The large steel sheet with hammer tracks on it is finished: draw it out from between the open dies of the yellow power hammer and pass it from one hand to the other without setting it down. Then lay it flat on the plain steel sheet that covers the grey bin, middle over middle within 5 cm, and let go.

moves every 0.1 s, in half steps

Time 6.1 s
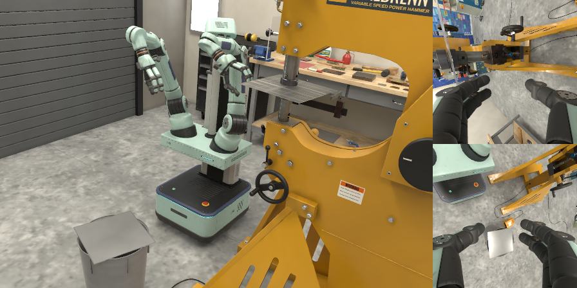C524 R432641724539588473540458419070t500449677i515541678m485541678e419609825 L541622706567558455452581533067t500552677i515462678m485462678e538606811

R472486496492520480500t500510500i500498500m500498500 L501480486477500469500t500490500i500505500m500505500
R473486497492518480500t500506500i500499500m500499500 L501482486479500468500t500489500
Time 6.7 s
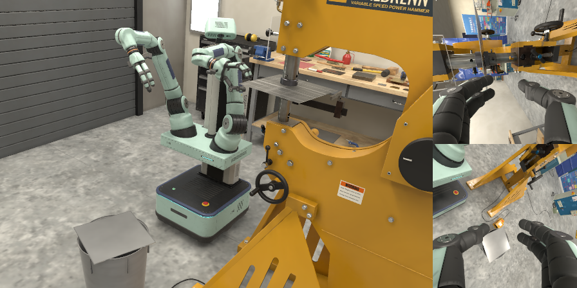C524 R424636723550576457513445417057t500458676i515538678m485538678e416608833 L542616701580521444483598511044t500536676i515469677m485469677e531609816

R473486497492518480500t500513498i500491499m500491499 L509486483477508469500i500498500m500498500
R475488496492520480500t500501500i500501500m500501500 L511486482477508472500t500501501
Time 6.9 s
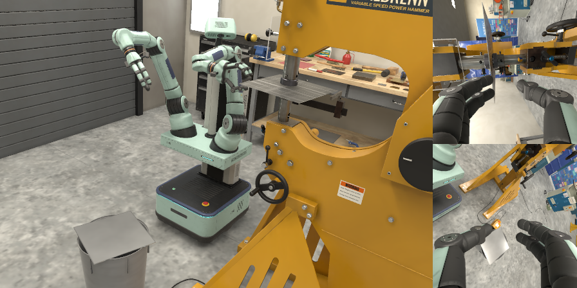C524 R421635722552571452503442418045t500465676i515533677m485533677e415608835 L543614699580507441494600503046t500536677i515467677m485467677e531609818

R476486498492520480500 L511486482477508472500i500498501m500498501
R475488496492518480500t500494501 L512488484477508472500
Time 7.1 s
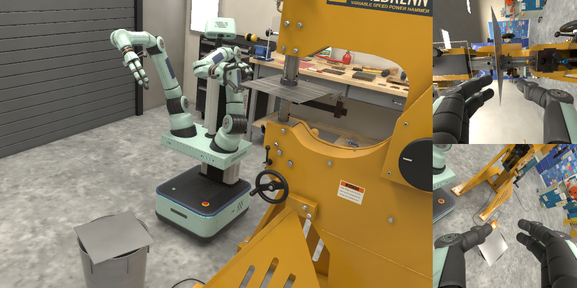C524 R418633722553565447493440420052t500462676i515536678m485536678e415608838 L544612697579494439504600495048t500536677i515466678m485466678e530610819

R475488496491518481500 L511488482477510469500e504500502
R476488498492516483500 L511486482477510469500e503498494
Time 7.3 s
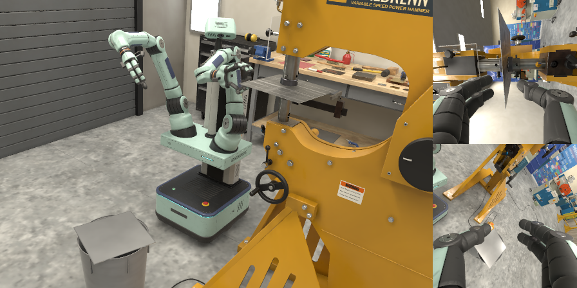C524 R416632721554560441484439423055t500460676i515538678m485538678e415608841 L545610695575481437514598487048t500536677i515466678m485466678e529610819

R482488498494514484500 L511488482477510472500e495498491
R483492496494512487500 L509490483481508477500e495496486
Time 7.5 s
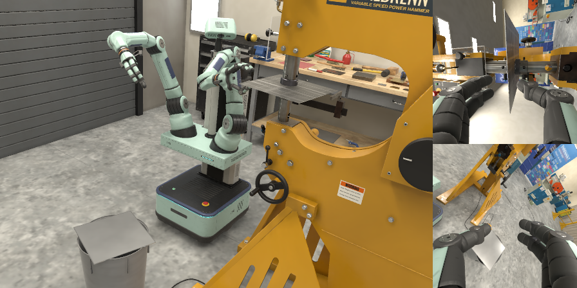C524 R414631721554556437477438425055t500460676i515538678m485538678e414608842 L546609693571468437523595478048t500536677i515466678m485466678e529610818

R486492499496510490500 L508492488485506481500e495494486
R492496500497508494500 L508494490489504485500
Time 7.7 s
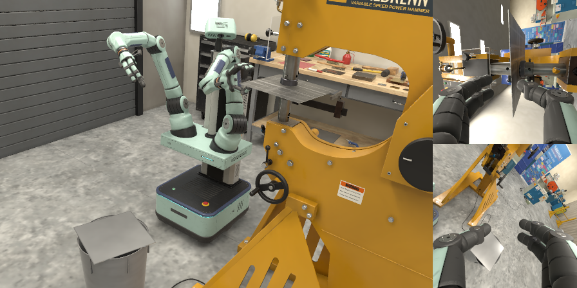C524 R413630721554553435472438426055t500460676i515538678m485538678e415608844 L547608692567461437528592473048t500536677i515466678m485466678e529609817

R496498498499504496500 L503498494492502491500
L501498499
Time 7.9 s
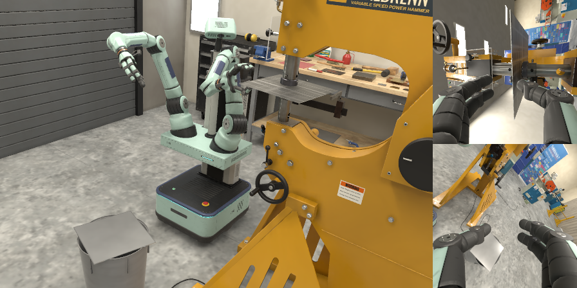C524 R412630721554552434471438427055t500460676i515538678m485538678e415608845 L547607692566458438530591471048t500536677i515466678m485466678e527609816

hold
R500500500
hold
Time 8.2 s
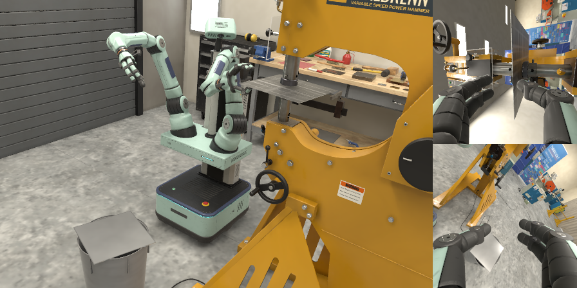C524 R412630721554552434471438427055t500460676i515538678m485538678e415608844 L547607692566458438530591471048t500536677i515466678m485466678e527609816

hold
L509500492t500497500i500504500m500504500
L518498484t500495500i500505500m500505500
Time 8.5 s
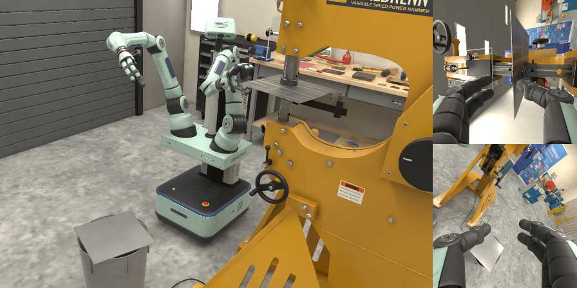C524 R412630721554552434471438427055t500460676i515538678m485538678e415608844 L548607691566458438530591471047t500536677i515466678m485466678e527609815

L533498467i500505500m500505500
R500500500 L543498458t500495500i500505500m500505500
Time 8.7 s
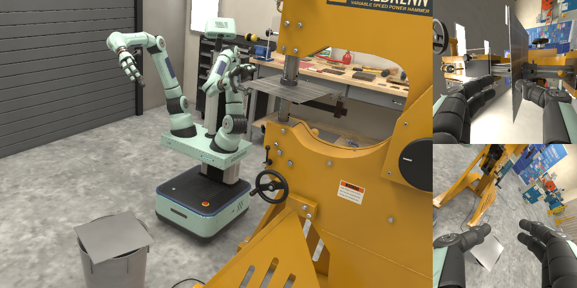C524 R412630721554552434471438427055t500460676i515538678m485538678e415608844 L551607688566458438530591471040t500532677i515470678m485470678e528608813

L553500446t500495500i500505500m500505500
L558500442t500495500i500505500m500505500
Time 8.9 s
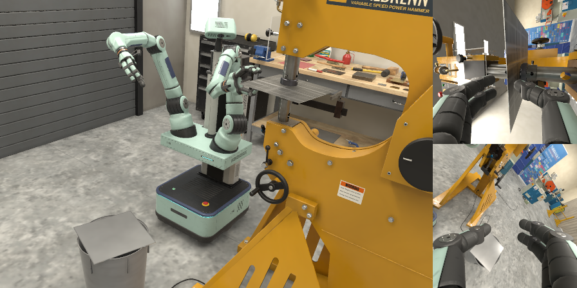C524 R412630721554552434471438427055t500460676i515538678m485538678e415608844 L556607683566458438530591471034t500529677i515472678m485472678e530606807

L556500443t500495500i500505500m500505500
L553500449t500495500i500505500m500505500
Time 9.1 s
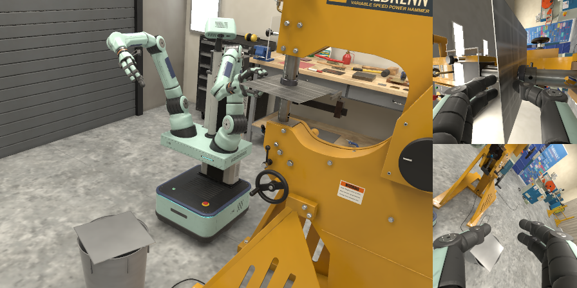C524 R412630721554552434471438427055t500460676i515538678m485538678e415608844 L562607677566458438530591471029t500526677i515475678m485475678e532604801

L546500458t500495500i500505500m500505500
L534500466t500495500i500505500m500505500
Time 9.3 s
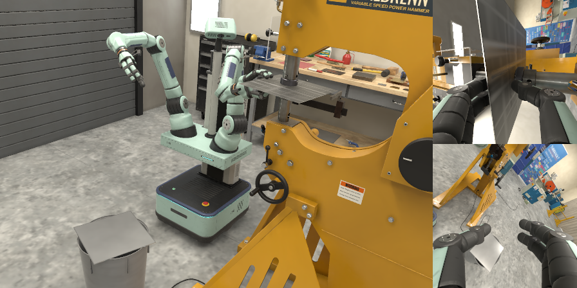C524 R412630721554552434471438427055t500460676i515538678m485538678e415608844 L567607672566458438530591471023t500523676i515478678m485478678e535603797

L522500477t500495500i500505500m500505500e502498476
L515500486t500495500i500505500m500505500
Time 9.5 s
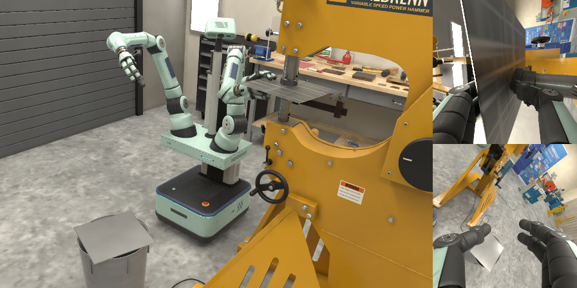C524 R412630721554552434471438427055t500460676i515538678m485538678e415608844 L570607669566458438530591471017t500520676i515481678m485481678e535602794

L507498493t500495500i500505500m500505500
Lt500495500i500505500m500505500
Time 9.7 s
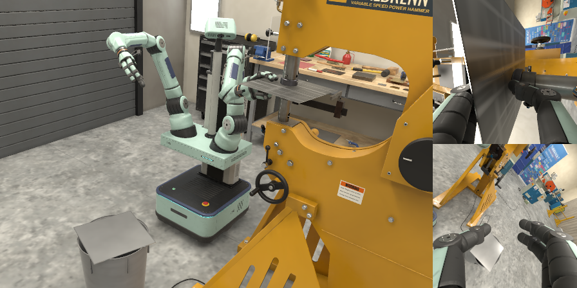C524 R412630721554552434471438427055t500460676i515538678m485538678e415608844 L571607668566458438530591471011t500517676i515484678m485484678e535602793

L500500500500498500500t500495500i500505500m500505500
Lt500495500i500505500m500505500
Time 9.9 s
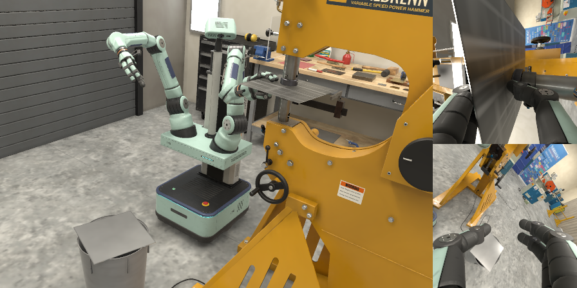C524 R412630721554552434471438427055t500460676i515538678m485538678e415608844 L571607668566458438531591471005t500514677i515487678m485487678e535602793

Lt500495500i500505500m500505500
Lt500501500i500501500m500502500
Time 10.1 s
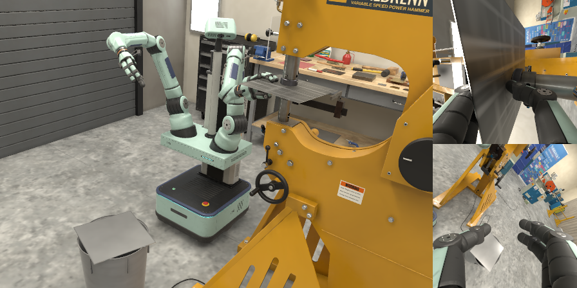C524 R412630721554552434471438427055t500460676i515538678m485538678e415608844 L571607668566458438531591471001t500513677i515489678m485489678e535602793

Lt500491496i500507497m500507497
Lt500481490i500514493m500514493
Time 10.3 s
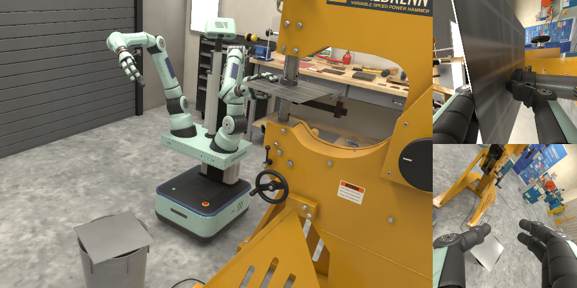C524 R412630721554552434471438427055t500460676i515538678m485538678e415608844 L571607668567458438530591471000t500512676i515490678m485490678e535602793

L499498499t500473485i500519490m500519490
L493498495t500475486i500518491
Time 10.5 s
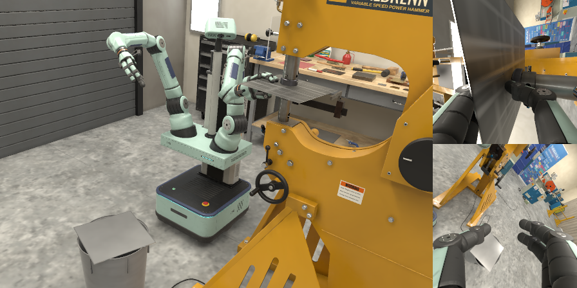C524 R412630721554552434471438427055t500460676i515538678m485538678e415608844 L571607668567458438530591472000t500510676i515491677m485491677e535602793

L485496489m500518491
L472494482
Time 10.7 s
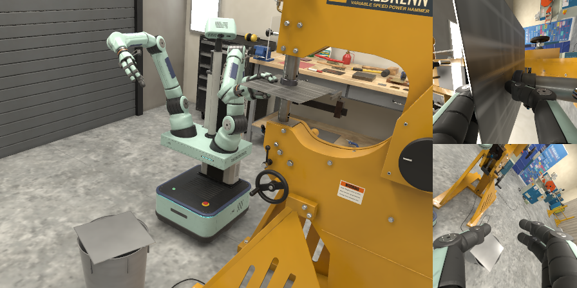C524 R412630721554552434471438427055t500460676i515538678m485538678e415608844 L569606667567459438530591472000t500510675i515492677m485491677e535602792

L462494473
L451492464
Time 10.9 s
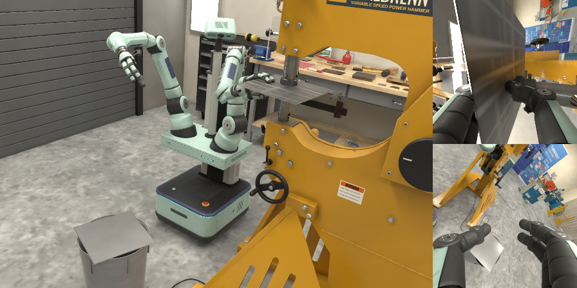C524 R412630721554552434471438427055t500460676i515538678m485538678e415608844 L565606664567459438530591472000t500511676i515492677m485491677e535602789

L441494456
L434494452
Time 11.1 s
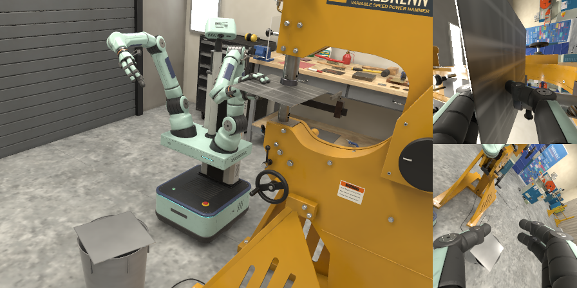C524 R412630721554552434471438427055t500460676i515538678m485538678e415608844 L558606659567459438530591472000t500511676i515492677m485491677e534602783

L431494449497502497500e472502439
L431494449
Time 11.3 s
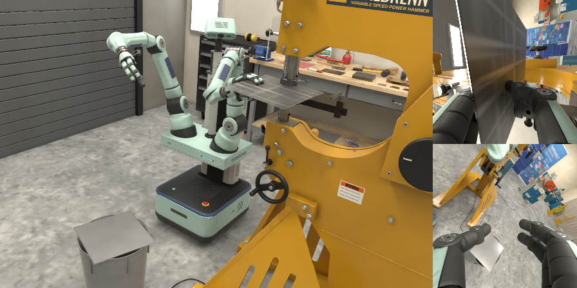C524 R412630720554552434471438427055t500460676i515538678m485538678e415608845 L551606654567460438529592473000t500511676i515493677m485492677e532602777

L433494450
L434494452e440514455
